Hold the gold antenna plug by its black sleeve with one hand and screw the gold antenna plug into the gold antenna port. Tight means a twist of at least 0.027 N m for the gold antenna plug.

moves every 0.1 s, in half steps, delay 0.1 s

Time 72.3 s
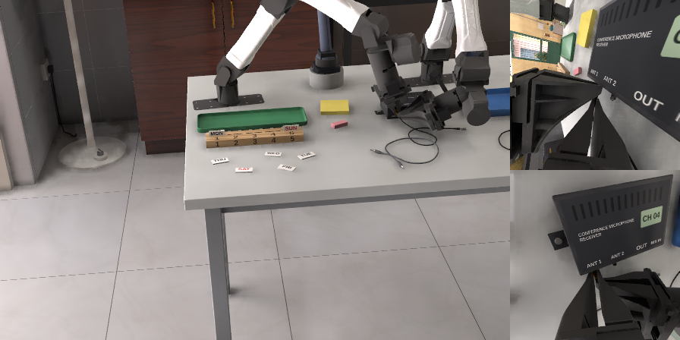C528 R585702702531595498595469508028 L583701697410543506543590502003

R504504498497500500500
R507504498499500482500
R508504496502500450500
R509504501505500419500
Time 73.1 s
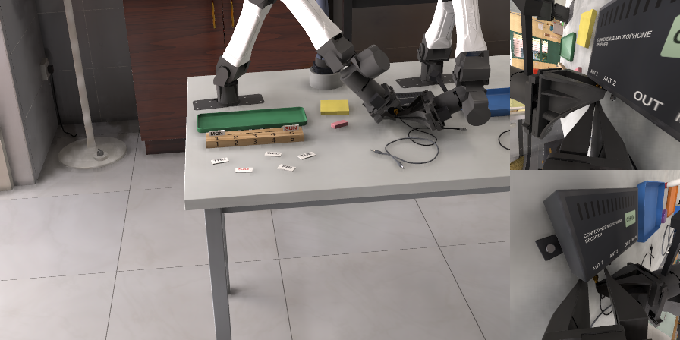C528 R588702702585553501553415505024 L583701697410543506543590502003

R488494506503498452500
R491498506503498480483
hold
hold
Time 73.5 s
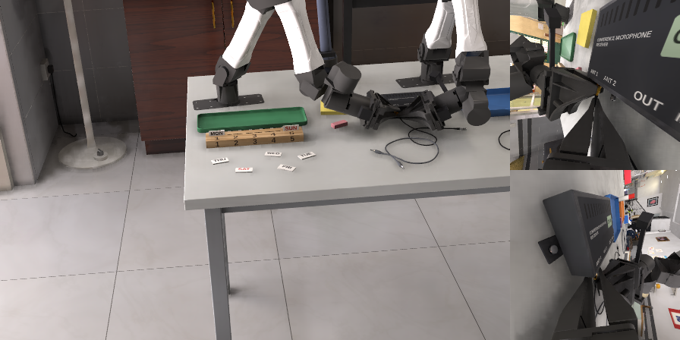C528 R586701702594535502535406504008 L583701697410543506543590502003

hold
R499502502499500512497
R500502500497500535500
R498504496496502559500
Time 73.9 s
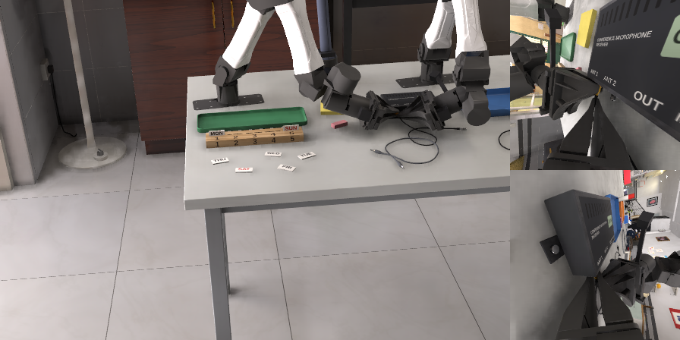C528 R586701702593538502538408504007 L583701697410543506543590502003

R496506495494502572500
R496506495492502576500
R496504495491504577500
R498504496489504576500
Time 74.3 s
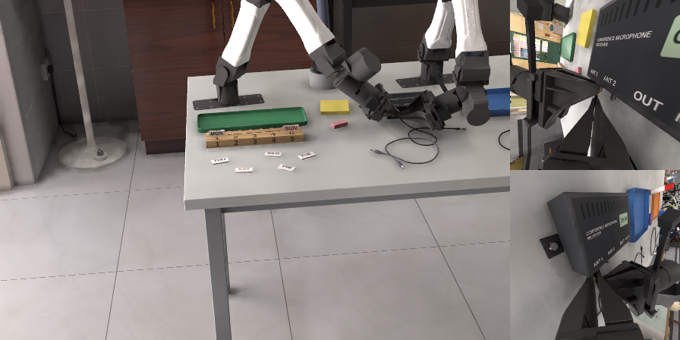C528 R586702703570572502571430507007 L583701697410543506543590502003

R499504494489504576500
R499502494491502563500
hold
R502504494495502516521
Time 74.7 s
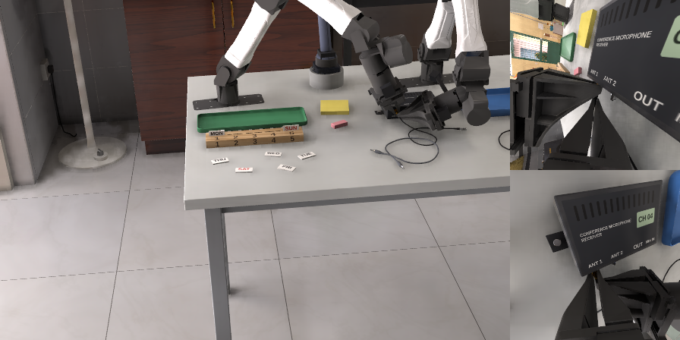C528 R585702703533594498594468509007 L583701697410543506543590502003

hold
R504504495
hold
R508504496499502482500
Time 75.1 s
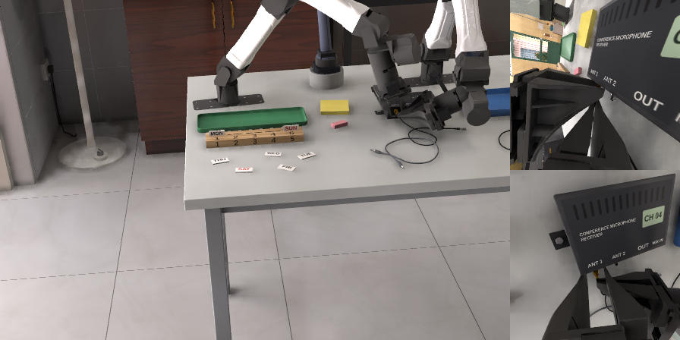C528 R584702702531595497595470509028 L583701697410543506543590502003

R510504497502502450500
R512504501505500419500
R507502500507500401500
R503496500507498399496
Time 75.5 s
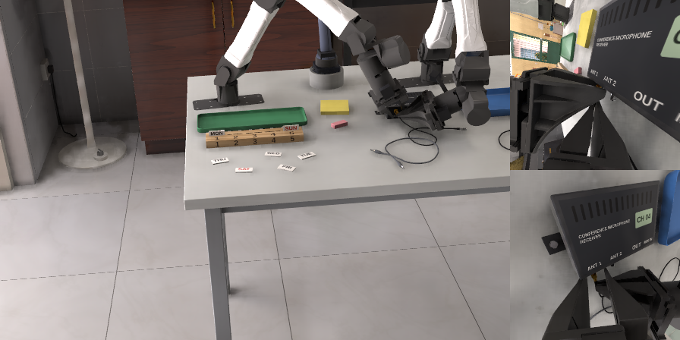C528 R586703702559581499581441507028 L583701697410543506543590502003

R497492500507498401500
R490488503505500422500
R488492506504498454500
R491496506503498480483
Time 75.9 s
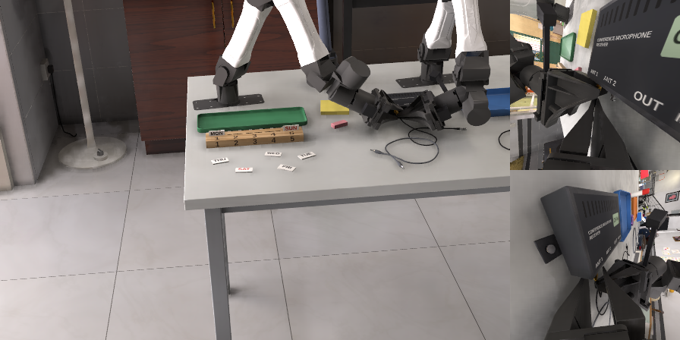C528 R587702702592539501539408504024 L583701697410543506543590502003

hold
hold
hold
R499502502501498513497
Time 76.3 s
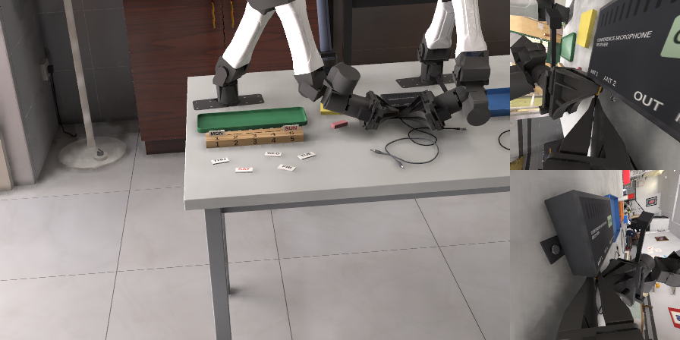C528 R586701702594534501534406504008 L583701697410543506543590502003

R500504500497500538500
R498506496496502559500
R498506496494502572500
R498506496492502576500
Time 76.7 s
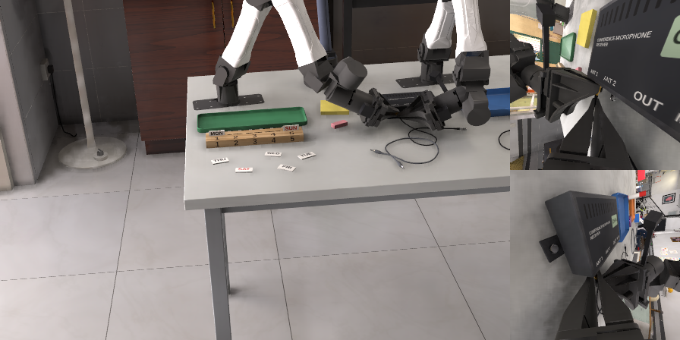C528 R586702702584554502554416505007 L583701697410543506543590502003

R498504496491504577500
R499502494488504578500
R499502494489504576500
R502502494490502562500
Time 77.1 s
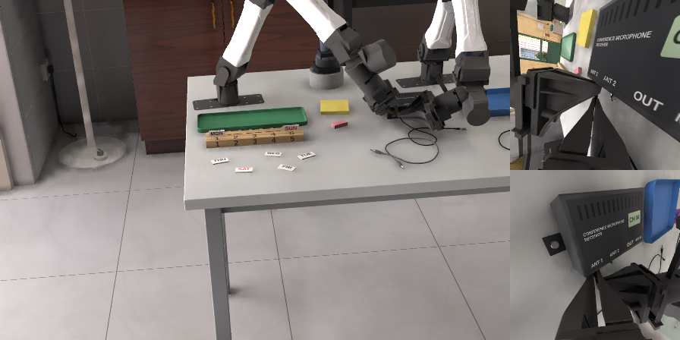C528 R585702703546589500589454508007 L583701697410543506543590502003

R502502494493502537500
hold
hold
hold
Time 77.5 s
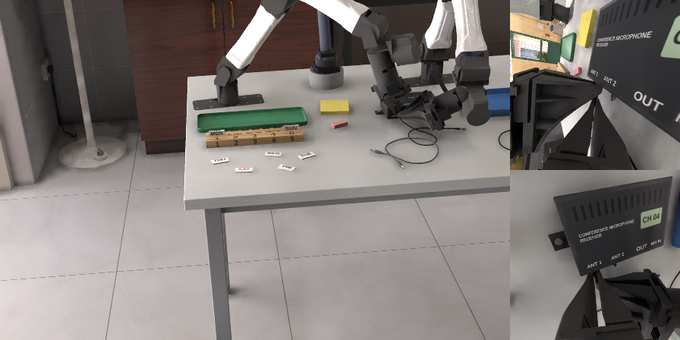C528 R585702703531595498595469509007 L583701697410543506543590502003

R506502495497502500520
hold
hold
hold
